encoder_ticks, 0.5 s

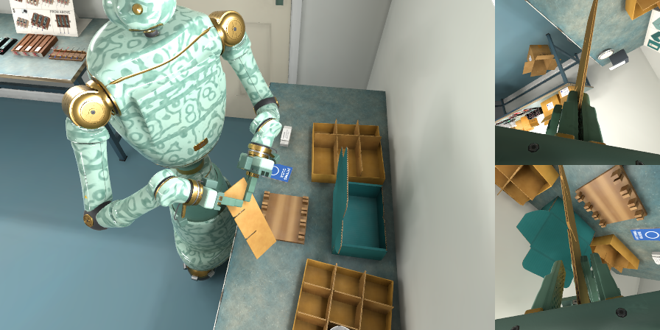R joints 22 29 -24 130 82 -94 -25, 417 -82 290, 40 66 -64, -85 -1 -53, 33. L joints 24 11 -35 119 66 -86 -28, 424 -44 276, 36 -75 -55, 85 2 53, 2. Torso joints 436. Base. Camera 832 -346 1123, -47 36 -81, 68 73 -6
2304,2374,1777,3522,2976,976,1767,33,2327,2173,1649,3398,2803,1065,1729,2,436,0,0,2048

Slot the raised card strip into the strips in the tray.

2288,2480,1862,3558,3095,958,1713,33,2330,2181,1651,3407,2814,1050,1742,0,436,0,0,2048
